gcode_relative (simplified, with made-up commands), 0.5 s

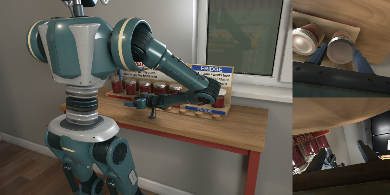R 342 3 58, 15 97 -18, -99 15 0, 82. L 510 217 122, 10 -1 -100, -1 100 -1, 70. Base. Camera -659 -641 531, 82 45 -36, 47 -88 -5

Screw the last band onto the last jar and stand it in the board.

T2 G91 G1 X7.7 Y-0.2 Z-7.2 A0.2 B4.2 C0.0 S61.4
